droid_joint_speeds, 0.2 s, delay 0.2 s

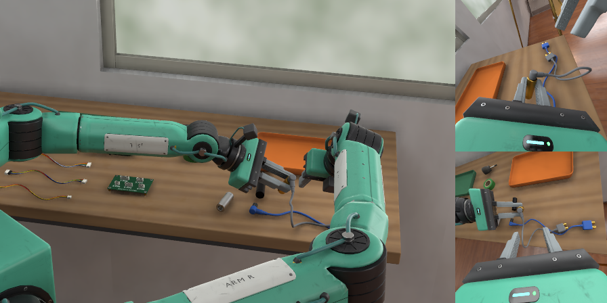R joints 95 24 -95 60 -64 53 -15, 825 -78 946, 31 58 -75, 72 -66 -21, 51. L joints 81 24 -87 67 -97 24 -34, 860 29 890, 64 -60 -48, -76 -42 -49, 19. Torso joints 523. Camera -264 -823 1736, 65 59 -48, 68 -73 3

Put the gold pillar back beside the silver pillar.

[0.05, 0.18, 0.03, 0.13, 0.01, 0.08, -0.01, 0.45, -0.02, 0.07, 0.15, 0.20, -0.79, 0.47, 1.51, 1.00, 0.000]
